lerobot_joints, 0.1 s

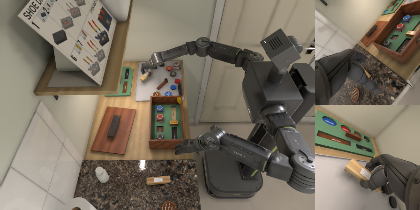R joints 88 39 -98 56 60 -62 66, 699 -374 62, 0 0 -100, 79 -61 0, 29, tips 13 19 104, 20 61 105, 5 61 105, -8 33 52, -17 33 48. L joints -15 117 18 124 91 -44 36, 469 284 191, 0 0 -100, -97 25 0, 81, tips 13 10 103, 18 -89 104, 3 -90 105, -11 -90 102, -24 -88 86. Torso joints 733. Base. Camera 576 732 1088, 3 -63 -78, -100 -1 -3
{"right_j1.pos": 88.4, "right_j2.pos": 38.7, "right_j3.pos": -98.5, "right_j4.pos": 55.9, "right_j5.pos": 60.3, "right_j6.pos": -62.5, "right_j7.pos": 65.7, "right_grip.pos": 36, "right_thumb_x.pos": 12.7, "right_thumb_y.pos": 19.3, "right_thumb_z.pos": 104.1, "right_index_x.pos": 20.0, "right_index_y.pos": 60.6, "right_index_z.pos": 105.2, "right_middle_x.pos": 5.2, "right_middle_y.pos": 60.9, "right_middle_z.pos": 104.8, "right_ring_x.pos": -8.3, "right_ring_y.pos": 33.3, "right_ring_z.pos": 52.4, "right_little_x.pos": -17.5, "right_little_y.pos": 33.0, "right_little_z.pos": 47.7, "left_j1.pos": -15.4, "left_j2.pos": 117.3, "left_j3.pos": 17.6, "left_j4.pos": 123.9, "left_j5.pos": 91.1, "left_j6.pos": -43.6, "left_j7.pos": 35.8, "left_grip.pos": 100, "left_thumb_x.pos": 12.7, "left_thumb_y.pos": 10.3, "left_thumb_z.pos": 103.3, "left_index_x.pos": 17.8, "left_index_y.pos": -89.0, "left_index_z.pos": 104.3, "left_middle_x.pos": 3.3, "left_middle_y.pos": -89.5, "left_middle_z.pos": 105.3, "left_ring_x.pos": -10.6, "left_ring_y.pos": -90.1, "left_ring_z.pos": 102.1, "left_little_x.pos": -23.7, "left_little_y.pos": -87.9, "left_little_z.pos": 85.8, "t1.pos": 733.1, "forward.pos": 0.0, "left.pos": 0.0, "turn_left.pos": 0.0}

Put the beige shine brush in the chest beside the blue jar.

{"right_j1.pos": 94.4, "right_j2.pos": 39.5, "right_j3.pos": -95.8, "right_j4.pos": 57.2, "right_j5.pos": 62.3, "right_j6.pos": -69.4, "right_j7.pos": 61.5, "right_grip.pos": 17, "right_thumb_x.pos": 14.5, "right_thumb_y.pos": 39.3, "right_thumb_z.pos": 98.3, "right_index_x.pos": 18.8, "right_index_y.pos": 50.3, "right_index_z.pos": 103.0, "right_middle_x.pos": 5.0, "right_middle_y.pos": 51.8, "right_middle_z.pos": 101.8, "right_ring_x.pos": -8.3, "right_ring_y.pos": 33.4, "right_ring_z.pos": 50.8, "right_little_x.pos": -17.6, "right_little_y.pos": 33.0, "right_little_z.pos": 46.1, "left_j1.pos": -15.4, "left_j2.pos": 117.2, "left_j3.pos": 17.6, "left_j4.pos": 124.0, "left_j5.pos": 91.1, "left_j6.pos": -43.6, "left_j7.pos": 35.8, "left_grip.pos": 100, "left_thumb_x.pos": 12.6, "left_thumb_y.pos": 10.3, "left_thumb_z.pos": 103.3, "left_index_x.pos": 17.8, "left_index_y.pos": -89.0, "left_index_z.pos": 104.3, "left_middle_x.pos": 3.4, "left_middle_y.pos": -89.5, "left_middle_z.pos": 105.3, "left_ring_x.pos": -10.6, "left_ring_y.pos": -90.1, "left_ring_z.pos": 102.1, "left_little_x.pos": -23.7, "left_little_y.pos": -87.9, "left_little_z.pos": 85.8, "t1.pos": 733.1, "forward.pos": 0.0, "left.pos": 0.0, "turn_left.pos": 0.0}
